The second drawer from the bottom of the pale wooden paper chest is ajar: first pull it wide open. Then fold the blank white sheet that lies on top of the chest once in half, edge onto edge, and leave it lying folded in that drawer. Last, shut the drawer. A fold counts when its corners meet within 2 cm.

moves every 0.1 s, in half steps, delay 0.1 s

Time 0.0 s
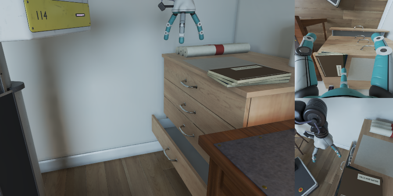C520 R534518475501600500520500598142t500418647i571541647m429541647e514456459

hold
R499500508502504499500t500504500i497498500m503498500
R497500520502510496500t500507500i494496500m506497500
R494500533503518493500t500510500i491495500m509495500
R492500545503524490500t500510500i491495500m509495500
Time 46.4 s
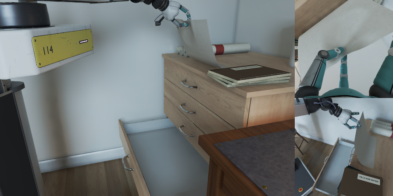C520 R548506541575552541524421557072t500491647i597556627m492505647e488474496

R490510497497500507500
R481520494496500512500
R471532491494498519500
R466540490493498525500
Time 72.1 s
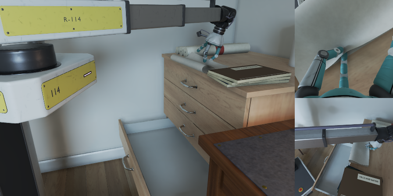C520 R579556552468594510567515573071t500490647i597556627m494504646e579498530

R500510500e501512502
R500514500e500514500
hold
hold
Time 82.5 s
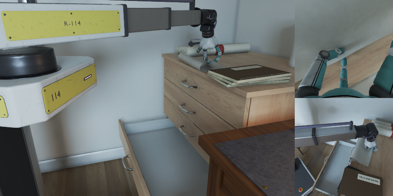C520 R583558554519594530561465571084t500494646i597556627m473515646e554500519

Rm497502500
hold
Rt500490505
R500502500t500490504
hold
Rt500489505
Rt500490504
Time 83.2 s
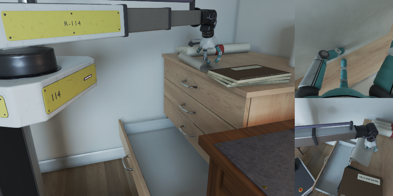C520 R583558554519594530561465571087t500493645i597556627m469518647e554500519

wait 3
Rt500491504
Rt500492504
hold
hold
Rt500492504
hold
hold
R503500500
R506500501
R511502502t500491504
R514502502t500491504
R515502504
R512502504
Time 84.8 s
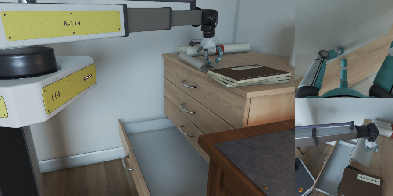C520 R585557554519594530561465571088t500493646i597556627m469518647e555500519

R510502503
hold
Rt500492504
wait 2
R506502501500494500500
R506502501500488500500
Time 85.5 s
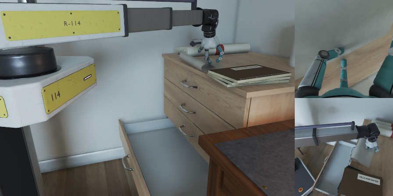C520 R585557555519594530561465571088t500493646i597556627m469518647e556500520

R504502502500482500500
R504502502500478500500t500491504
R504502502500474500500
R504502502500472500500t500490504
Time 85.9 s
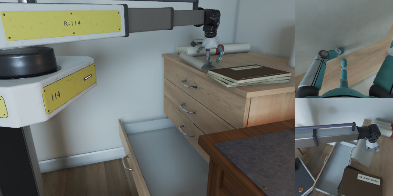C520 R585557555515594532553465577088t500493646i597556627m469518647e558500519

R504502502500472500500
R504502502500472500500
R503502500500474500500t500491504
R503502500500478500500t500492504
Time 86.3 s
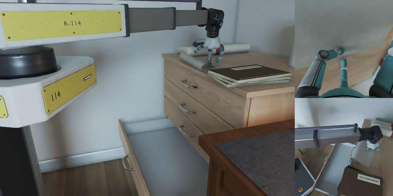C520 R585557555509594534538465586088t500493646i597556627m469518647e562500518

R503502500500484500500
R503502500502488499500t500493504
hold
Rt500492504
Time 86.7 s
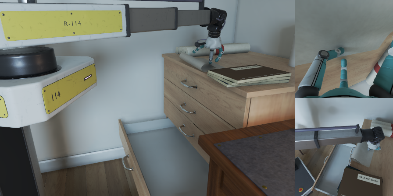C520 R585558555505594535528465589088t500493646i597556627m469518647e564500517

R502500503t500491504
Rt500490504
Rt500490504
R501502502497496500500t500490504
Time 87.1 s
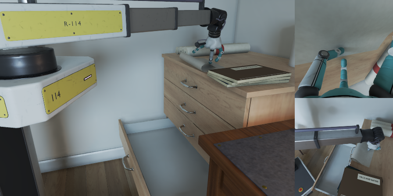C520 R585557555504593536526464590088t500493646i597556627m469518647e564500517

R501502502497488500500t500491504
R503502500498480501500t500491504
R503502500500474503500t500492504
R501502502500470503500
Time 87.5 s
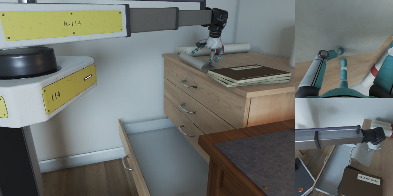C520 R585558555501594535518465592087t500493645i597556627m469518647e565500517

R501502502500466503500
R502502503500464503500
R501502502498464501500t500491504
R500502503498464501500t500490504
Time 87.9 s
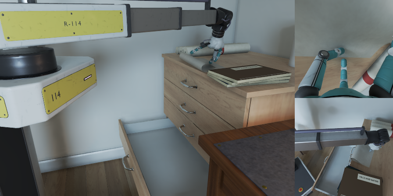C520 R585558555491594534497466594087t500494645i597556627m469518647e571500518

R500502503498464501500
R500500503500464503500
R500500503500464503500t500491504
R500500503498462501500t500492504
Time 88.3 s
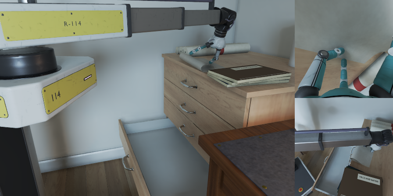C520 R585558555483594530474466591088t500493645i597556627m469518647e576500521

R500500503500462500500t500494504
R498502501502464499500t500495503
R498502501502466499500t500496503
R496502501507470493500t500495503
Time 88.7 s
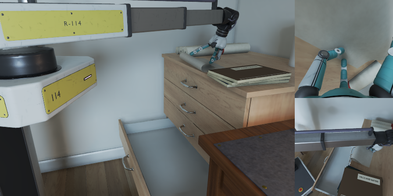C520 R585558555476594525452466581087t500494645i597556627m469518647e580500524

R494500499514478485500
R492502499517488476500t500492504
R492502499515496470500t500494503
R490502500511500468500t500496502
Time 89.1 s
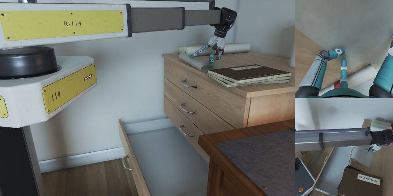C520 R584558554482594529439466572086t500495645i597556627m469518647e576500521

R491502501507504468500
R492502503502504472500t500493504
R492502503497504475500t500492504
R495502503495504482500t500490504
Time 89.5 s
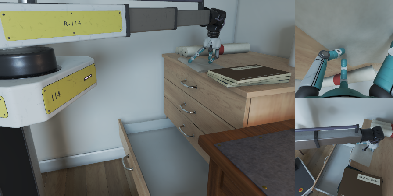C520 R583558554502594534434476571086t500495645i597556627m469518647e563500518

R497502502496502488500
hold
R498502501499500498500
Rt500492504
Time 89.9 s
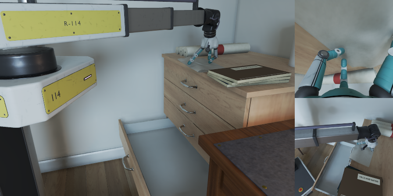C520 R583558555512594531433484573087t500494645i598556627m469518647e557500519

Rt500493504
Rt500494503
Rt500495503
Rt500495503
R496502501500498500500t500496503
R489502498500496500500
R482502495500494500500
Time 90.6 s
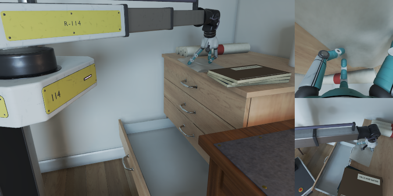C520 R583558554512594531433485572087t500495645i598557627m469518647e557500519

R475502493500492500500t500495503
R474502494501492502500t500493504
R475502493501492502500t500492504
R479502495500494500500t500490504
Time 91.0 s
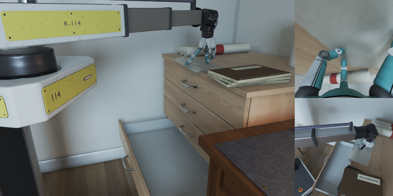C520 R579558553510594532429484569086t500495645i598557626m469518647e554500517

R483502497498494501500
R489502498
Rt500492504
Rt500495503
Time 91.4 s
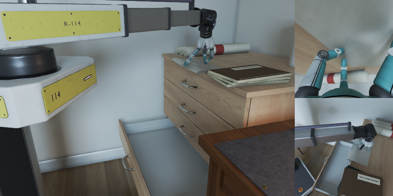C520 R577558553510594533427484567087t500494645i598557626m469518647e553500516

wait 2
R494502499500500507500
R494500499502500513500
R497500500503500522500t500497502
R500500500502498528500
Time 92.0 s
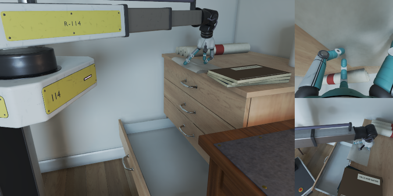C520 R576558552505594533428480567087t500494644i598557626m469518647e554500516

R503500500499498530500
R504500502495498531500
R504498502492500523500
hold
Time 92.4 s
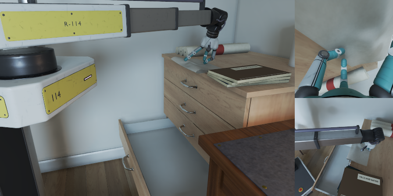C520 R576558552486594532433467566087t500495644i598557626m469518647e564500516

hold
R502494499505502504500
R502490499511506509500
R502482496516510516500
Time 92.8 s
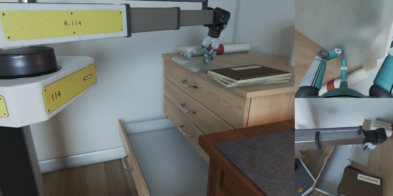C520 R576557553482593533435464567088t500492646i598557626m469518647e567500517

R502476496520512518500
R499474496520518515500
R494476495520524511500
R485482493515530504500
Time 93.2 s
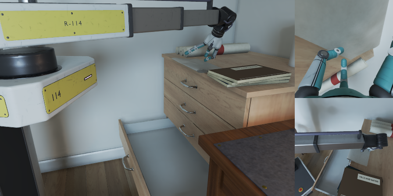C520 R576553552477586546447449567089t500492646i598557626m469518647e571500510

R484488491513534498500
R481488494511534495500
R481486494511534495500
R482484495514534495500
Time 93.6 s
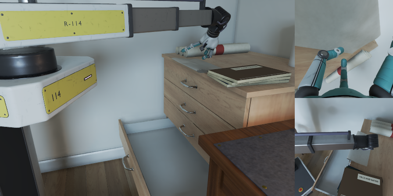C520 R573550551490581558462443573089t500492646i598557626m469518647e561500501

R481482494515534497500
R481478494516532499500
R481476494516532499500
R482472495519532499500
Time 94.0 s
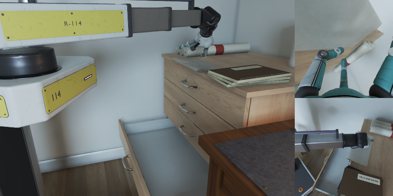C520 R570546550506574567479436574089t500492646i598557626m469518647e549500495

R481472494520532498500
R477474492518530495500
R470476492513530491500
R463480492510530486500
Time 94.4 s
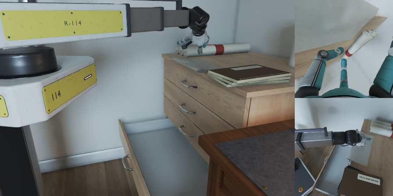C520 R567541549520566572491428569089t500492646i598557626m469518647e535500489

R459480490506532481500
R456476489504530478500
R454472491506530477500
R456468489508528477500
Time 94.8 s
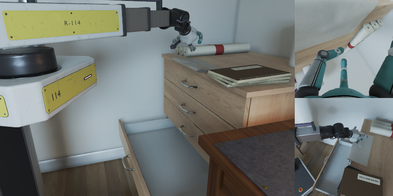C520 R559536547546558567497425566089t500492646i598557626m469518647e516500488

R456462489510528476500
R458458488510528476500
R457454491513526476500
R459450490514526475500
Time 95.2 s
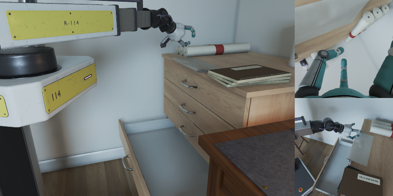C520 R551529545564547561497422563089t500492646i598557626m469518647e496500488

R459446490516524474500
R459442490516522474500
R461440490516522474500
R464440491516518477500
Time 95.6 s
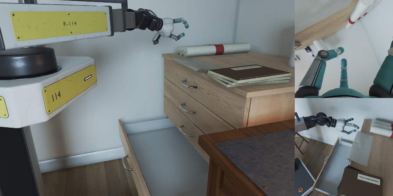C520 R542517543581526552492416554089t500492646i598557626m469518647e481500489

R470448492515514480500
R478458493511510485500
R485472496508508487500
R492484499
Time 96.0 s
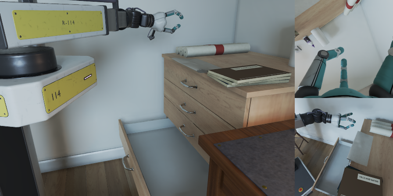C520 R537507541588512546487413548089t500492646i598557626m469518647e472500491

R497492500502502496500
R500498500
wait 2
Rt500497499
hold
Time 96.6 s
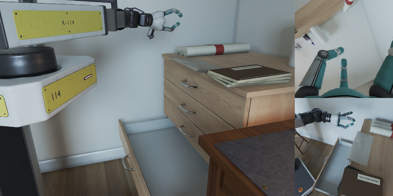C520 R536505541589509544485413547089t500492646i598557626m469518647e470500491

hold
Rt500497499
Rt500497499
Rt500497499
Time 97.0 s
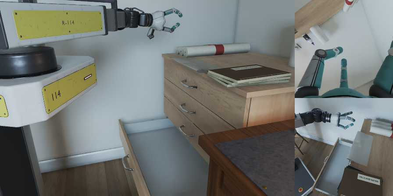C520 R536505541589509545485413547091t500488645i598557626m469518647e470500491

Rt500496499
Rt500495500
Rt500494501
Rt500493501
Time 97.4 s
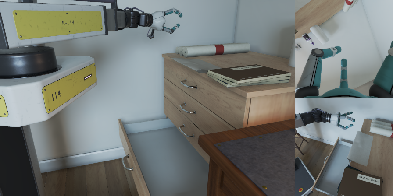C520 R536505541589509545485413547095t500483644i598557626m469518647e470500491

Rt500493501
Rt500493501
Rt500493501
R500502500t500493501
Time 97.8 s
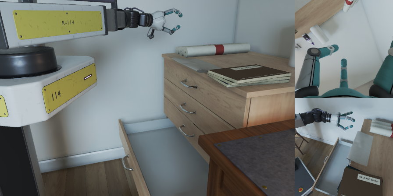C520 R536505541589509545485413547099t500476645i598557626m469518647e470500491

R500510500t500493501e500512500
R500520500t500493501e500522500
R500532500e500532500
R500542500e500540500
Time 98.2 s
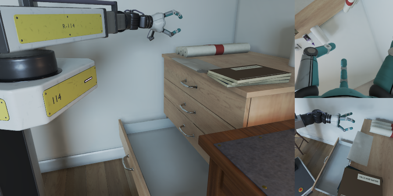C520 R536508541589508545485413547106t500466647i598557626m469518647e470502491

R500552500e500546500
R499560498t500500499e500548500
R499558498t500501499e500548500
R500556500e500548500
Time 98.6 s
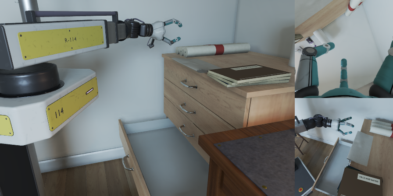C520 R536518541589510544486413547107t500465646i598557626m469518647e470511491

R500552500e501548502
R500554500e500548500
R500554500e500548500
R500552500e500548500
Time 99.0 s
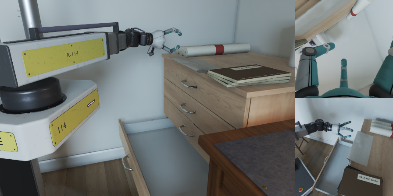C520 R536529541589510544486413547106t500465646i598557626m469518647e470521491

R500552500e500548500
R500554500e500548500
R500554500e500548500
R502550499e500548500
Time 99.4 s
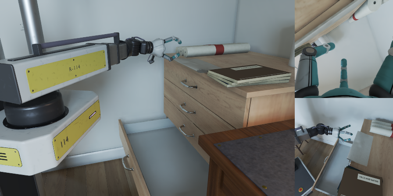C520 R536539541589510544487413547106t500465646i598557626m469518647e470531491

R502550499e500548500
R500554500e500548500
R500554500e500548500
R500552500e500548500
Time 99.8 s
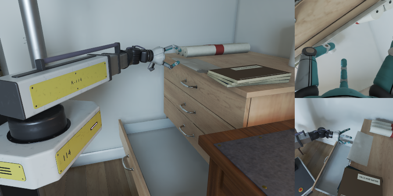C520 R536549541589510544486413547106t500465646i598557626m469518647e470541491

R500550500e500548500
R499546498e499548498
R499538498e499544498
R500526500e500530500
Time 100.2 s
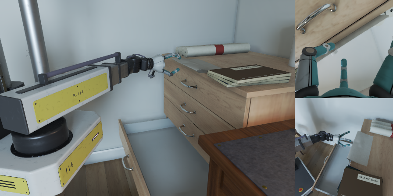C520 R536557541589510544486413547106t500465646i598557626m469518647e470551491

R500512500e500514500
R500502500
hold
hold
R510500503
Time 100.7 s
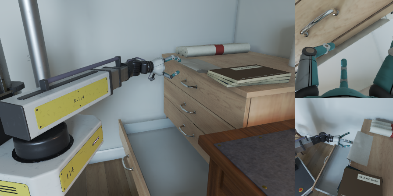C520 R536560541589508545485413547106t500465646i598557626m469518647e470555491

R519500506
R530500508
R534500510
R537500511
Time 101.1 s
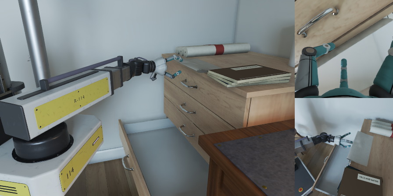C520 R539560542589509545485413547106t500465646i598557626m469518647e473555492

R532500511
R525500507
R518500505
R511500502
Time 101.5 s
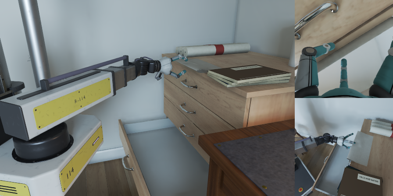C520 R546560544589509545485413547106t500465646i598557626m469518647e479555495

hold
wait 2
Rt500502502m502498501
hold
hold
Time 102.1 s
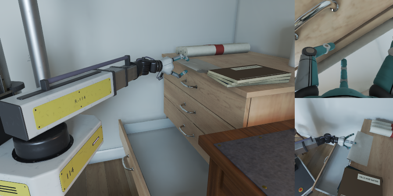C520 R547560544589509545485413547106t500466646i598557626m469518647e480555495

Rt500502502m503499501
Rm503499501
Rt500502502
Rt500502502m502499501
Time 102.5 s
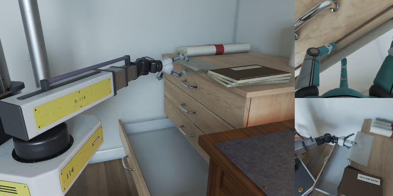C520 R547560544589509545485413547102t500468649i598557626m472516648e480555495

Rm502498501
Rt500504501m502498501
Rt500506500m502498501
Rt500506499m503499500
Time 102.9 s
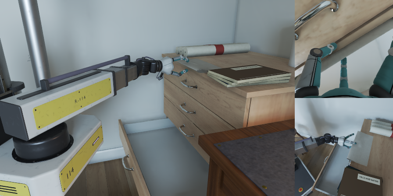C520 R547560544589509545485413547098t500471651i598557626m475514649e480555495

Rt500507499m503499500
Rt500507499m503498500
Rt500506499m503498500
Rt500507498m503498500
